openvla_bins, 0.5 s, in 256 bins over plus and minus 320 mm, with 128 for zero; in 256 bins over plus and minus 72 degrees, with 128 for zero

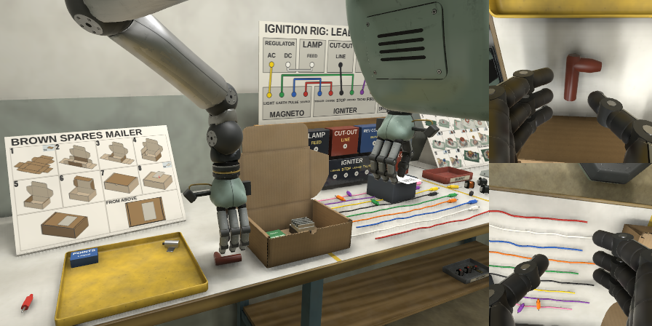R 371 25 846, 1 97 24, -83 14 -54, 45, tips 0 -32 145, 23 31 147, 0 31 147, -23 31 147. L -34 173 766, 3 98 19, -32 -17 93, 35, tips 0 27 145, 23 -26 147, 0 -26 147, -23 -26 147. Base. Camera 416, -1 -97 -25

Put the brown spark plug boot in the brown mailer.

128 128 128 128 128 128 92 128 128 128 128 128 128 128 128 128 128 128 128 128 142 132 128 131 129 72 128 128 128 128 128 128 128 128 128 128 128 128 128 128 128
